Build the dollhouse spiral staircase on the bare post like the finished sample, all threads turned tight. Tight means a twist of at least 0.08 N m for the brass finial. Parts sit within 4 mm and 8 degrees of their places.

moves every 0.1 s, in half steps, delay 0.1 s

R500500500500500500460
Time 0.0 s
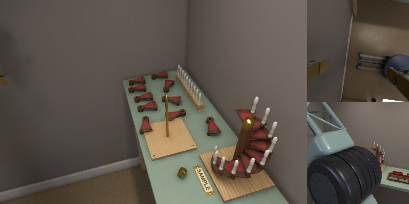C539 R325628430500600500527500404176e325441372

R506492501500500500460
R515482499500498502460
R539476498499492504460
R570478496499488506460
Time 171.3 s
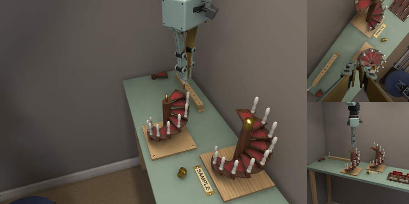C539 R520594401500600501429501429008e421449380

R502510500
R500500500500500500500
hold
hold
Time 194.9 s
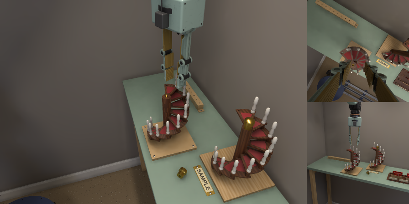C539 R511593389497600500562502422046e416442375

R499576398495480503500
R502582400495480503500
R508590412494480501500
R511600425494482499500
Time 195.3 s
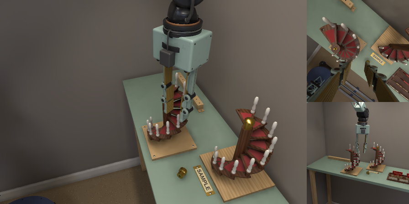C539 R511611365495600497575502433046e425451362

R514608440494486499500
R515614448494488499500
R516614460494490499500
R514606470495492497500
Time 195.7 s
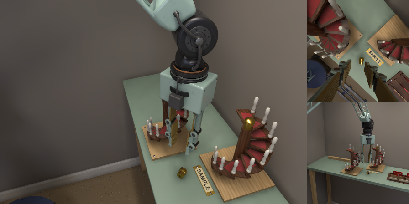C539 R514635354494600494580502441046e436467357

R509580484496496497500
R503552495
R500522500
hold
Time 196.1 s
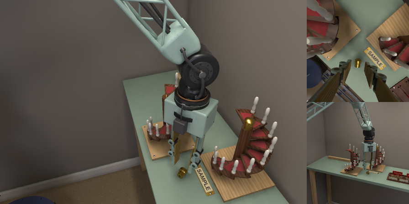C539 R515647351494600493582501442046e441475356

R502500502
hold
hold
hold
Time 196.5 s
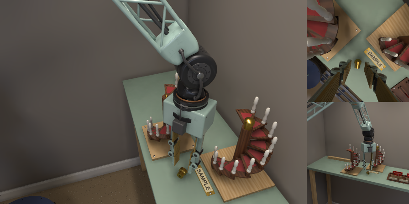C539 R515647352495600493581500442046e441475357

R500510500
R500522498
R498536498500502500500
R498542498
R500540500
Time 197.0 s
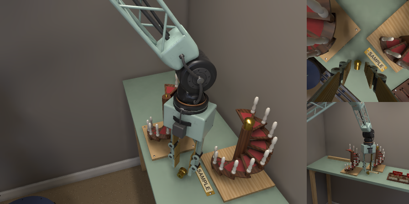C539 R515651351495600493581500442046e442478356

R500530500
R500514500
hold
hold
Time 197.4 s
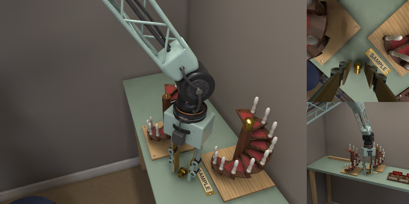C539 R515657351495600493581500441046e445482356

R498500500500500500460
R500500500500500500460
R500500500500500500460
R500500500500500500460
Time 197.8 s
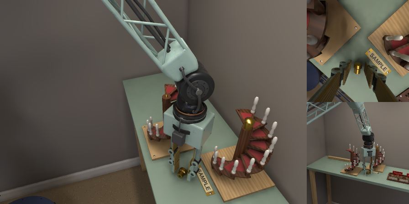C539 R515658351495600493581500441033e445482356

R500500500
hold
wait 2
R500482500
R500460502500500498500
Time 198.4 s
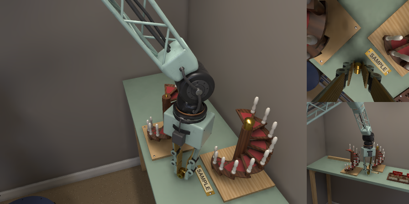C539 R515658351495600493581500441026e445482356

R498430508509494494500
R495414513518488490500
R493420515527484487500
R491436514529482486500
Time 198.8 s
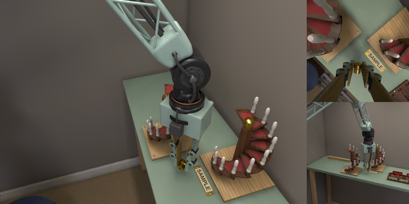C539 R515645353500600498583499445026e439471355

R493450515531482486500
R491450514533482486500
R493452513535482487500
R493454515535480489500
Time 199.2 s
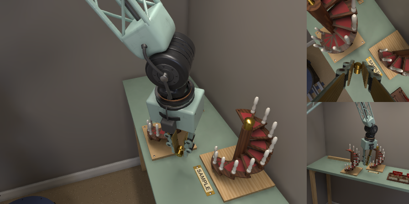C539 R513633356510598518590499456026e431459346

R492450519539478488500
R487444522545476489500
R487438526551474488500
R488432538562468488500
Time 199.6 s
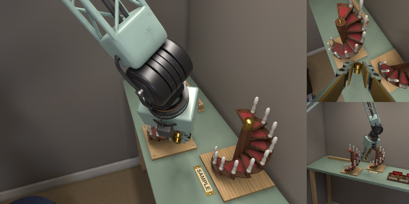C539 R511623360514589543595500470026e427455335

R486428548570464488500
R489432555573464493500
R490436561574464497500
R491446565573466501500
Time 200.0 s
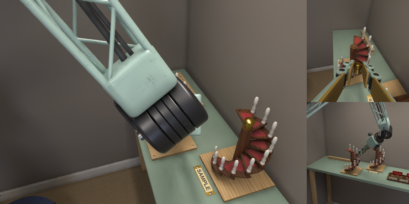C539 R507607371503559581600500496026e434469321

R493454566573468505500
R492462560568470508500
R493478552559476510500
R494498540547482510500
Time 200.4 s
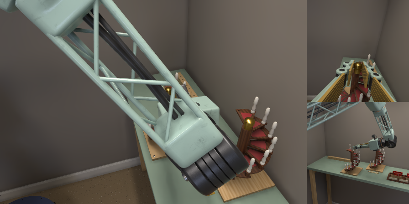C539 R506597384480520596598501520026e447496321

R495518524529492506500
R498528510516498503500
R498520502
R500508500
